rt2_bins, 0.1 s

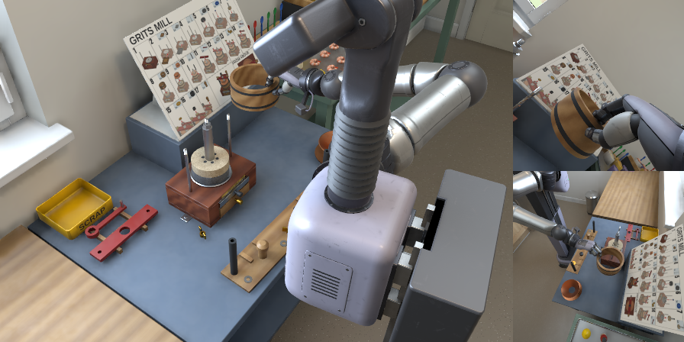R 397 -515 1034, 55 -17 -82, 78 -23 58, 5, tips 13 29 104, 20 47 105, 5 47 106, -8 36 47. Base. Camera -55 506 1795, 32 -65 -69, -90 -44 -1

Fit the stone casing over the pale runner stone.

0 133 142 138 128 128 150 255 128 128 128 128 128 128 128 128 128 128 128 128 128 128 128
